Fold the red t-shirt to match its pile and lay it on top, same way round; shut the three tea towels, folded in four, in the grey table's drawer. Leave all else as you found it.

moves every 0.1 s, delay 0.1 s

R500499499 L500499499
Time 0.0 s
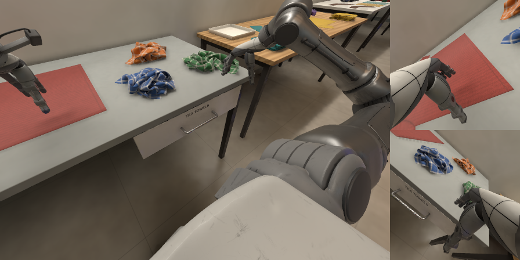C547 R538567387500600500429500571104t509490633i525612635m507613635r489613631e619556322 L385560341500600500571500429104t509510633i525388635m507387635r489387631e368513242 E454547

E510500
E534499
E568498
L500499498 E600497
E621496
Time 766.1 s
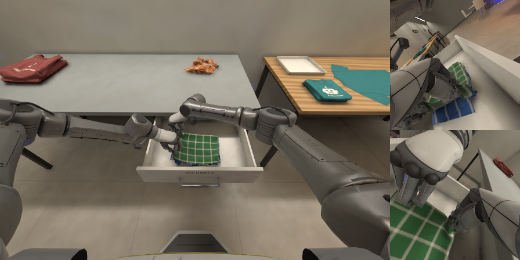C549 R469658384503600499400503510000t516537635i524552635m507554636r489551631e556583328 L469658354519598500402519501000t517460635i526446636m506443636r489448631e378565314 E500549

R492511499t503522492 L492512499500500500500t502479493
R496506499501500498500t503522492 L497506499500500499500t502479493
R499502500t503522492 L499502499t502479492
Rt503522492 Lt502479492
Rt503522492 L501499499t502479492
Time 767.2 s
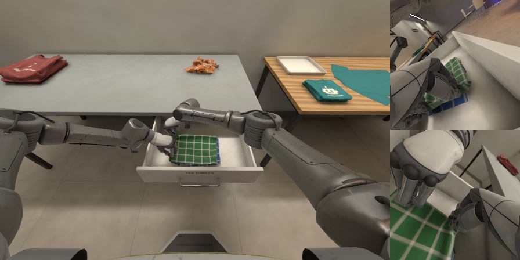C549 R465663384504600500401505510000t516537635i524552635m507554636r489551631e549585327 L464663354517599500401517501000t517460635i526446636m506443636r489448631e377568313 E500549

R492501499500500501500t503522492 L492501499500500505500t502479492
R491501499t503522492 L492501499500500504500t502479492
R493501499501500501500t503522492 L494501499500500503500t502479492
R495500498t503522492 L496500499500500503500t502479492
Rt503522492 Lt502479492
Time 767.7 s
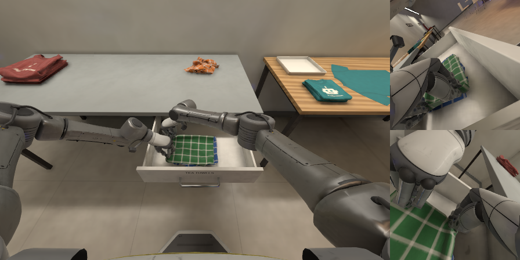C549 R460664384503600500401503510000t516537635i524552635m507554636r489551631e544586326 L460664354511599500401511501000t517460635i526447636m506443636r489448631e378564314 E500549

Rt503522492 Lt502479493
Rt503522492 Lt502479493
Rt503522492 L500499499t502479492
Rt502522493 Lt502480493
R500499499t501514495i500498499m500501499r500506501 L500500498501500502500t501488495i497504498m500500498r500494501
R499500499t499499498i502515502m500514500r500513501 L500501498501500504500t499503498i499489500m500489499r500488501
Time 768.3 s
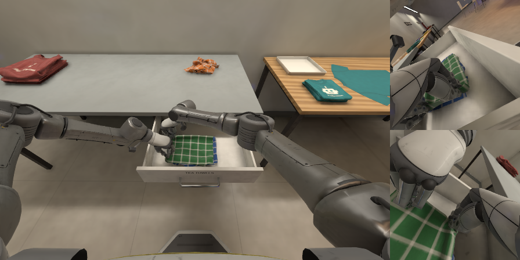C549 R460664384503600500401503510000t516537635i524552635m507554636r489552631e544586326 L460664354510600500400510501000t517460635i526446636m506443636r489448631e378563314 E500549

R499500499t498488499i501523501m500521501r500522500 L500500499t498514499i500480501m500482500r500477500
R499500499t497484500i500522500m500519500r500516500 L499500499500500502500t497517500i500479500m500483500
Rt498489501i500513499m500510500r500510499 L498500500r500488499
R499499498t499496500r500506499 L499499500t499504500i499495499
R499499498r500504500 L499499499r500498500
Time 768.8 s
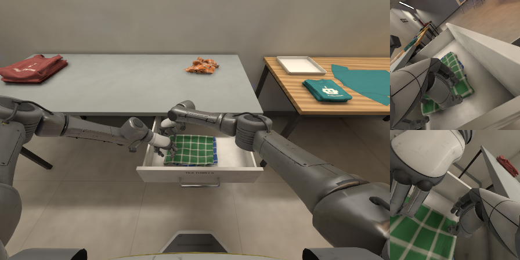C549 R459665384503600500401503510036t514524634i525577636m507577636r489574631e542586326 L459665354506600500400506501036t514476634i525423636m506423635r489424631e379562315 E500549

R499498498 L499499499
R499498498 L499499499
R499499498 L499498499
R499499499 L498499499
R499498499
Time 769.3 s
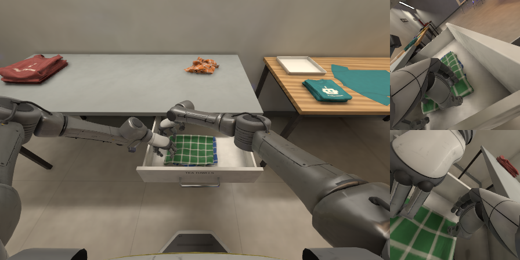C549 R458665384503600500401503510037t514524634i525577636m507577636r489578632e541586326 L458665354506600500400506501037t514476634i525423635m506423635r488422631e378562315 E500549

R499498498 L499499499
R499499498 L499498499
hold
hold
R501498499
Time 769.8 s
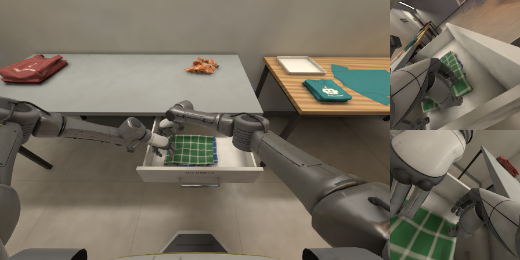C549 R457665384503600500401503510037t514524634i525577636m507577636r489578632e540586326 L457665354506600500400506501037t514476634i525423635m506423635r488422631e378562314 E500549

hold
R501497498
R501493498 L501494500
R502487498 L501488499
R502480499500500501500 L501480499
R502475499e509488506 L501475499
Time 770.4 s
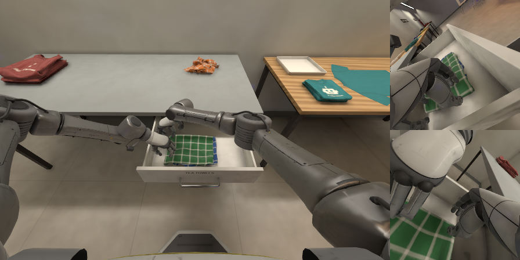C549 R457660384503600500401503510037t514524634i525577636m507577636r489578632e543584327 L457660354506600501400506501037t514476634i525423635m506423635r488422631e377558314 E500549

R501473499500500501500e509485506 L501473499
R501473498500500502500 L501474499
R502473498 L500473499
R501473499 L501474499
R501478499 L501478499
